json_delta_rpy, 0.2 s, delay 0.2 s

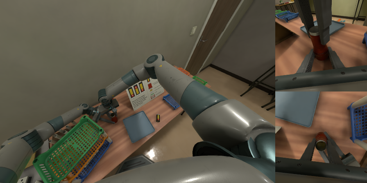R 511 88 87, 0 0 -100, -36 93 0, 39. L 513 90 19, -35 -81 -47, -92 39 0, 48. Base. Camera 133 -18 776, 64 -17 -75, -25 -97 0

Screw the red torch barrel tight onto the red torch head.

{"right": {"position": {"x": -0.5, "y": 0.1, "z": -0.5}, "rotation": {"roll": 0.0, "pitch": 0.0, "yaw": -22.4}, "grip": 0.22}, "left": {"grip": 0.30}}
